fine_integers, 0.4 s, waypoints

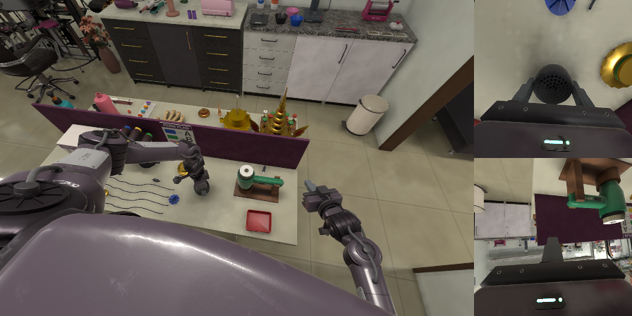R 509 -96 236, 74 45 -50, -51 86 0, 0. L 425 336 28, -1 0 -100, 72 70 0, 73. Base. Camera 120 28 883, 51 21 -84, 38 -93 0
50911,-9563,23580,-5601,20322,3280,0,42458,33588,2803,-12166,-28891,2,7299,0,0,0

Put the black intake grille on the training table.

50929,-9563,23562,-5602,20321,3282,0,42460,33608,2202,-12155,-28899,24,8999,-11,-3,-1
